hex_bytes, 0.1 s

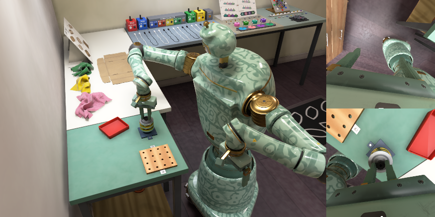R -118 826 1061, 0 100 0, -97 0 25, 25. L 232 789 662, 7 100 4, -50 0 87, 110. Base. Camera 924, -2 59 81, 100 4 0

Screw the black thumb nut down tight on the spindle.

8008008008027FEA9FCBE800800800800800800000800800800
